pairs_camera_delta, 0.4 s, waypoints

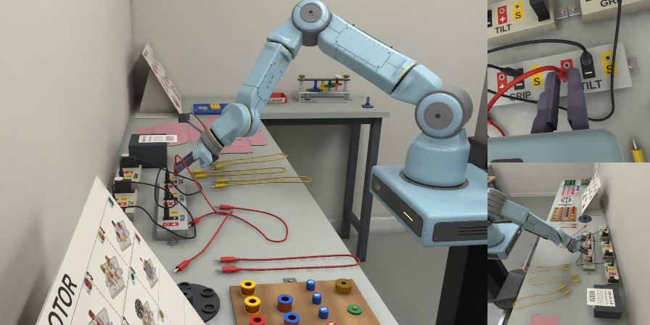R -164 9 1275, -80 59 10, -13 -33 93, 10. Base. Camera 511, 2 -94 -33

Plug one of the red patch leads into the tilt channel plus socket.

position x=-12 y=+11 z=-1 rotation rx=-0.5 ry=+0.0 rz=+0.1 grip=-10 | base forward=+0 left=+0 turn_left=+0.0
